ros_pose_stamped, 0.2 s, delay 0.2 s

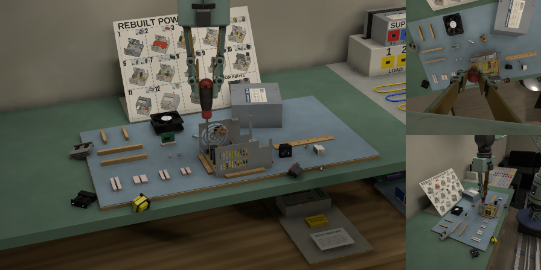R 837 612 211, -1 3 -100, -70 -72 -1, 30. Base. Camera -223 1558 816, 67 -59 -46, -67 -74 -3
pose: {position: {x: 0.8365, y: 0.6118, z: 0.2111}, orientation: {x: -0.927, y: 0.376, z: 0.011, w: 0.009}}
gripper: {position: 0.0305}
base: {forward: 0.0000, left: 0.0000, turn_left: 0.000}

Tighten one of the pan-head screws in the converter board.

pose: {position: {x: 0.8340, y: 0.6111, z: 0.2080}, orientation: {x: -0.756, y: 0.655, z: 0.003, w: 0.010}}
gripper: {position: 0.0211}
base: {forward: 0.0001, left: 0.0001, turn_left: 0.000}
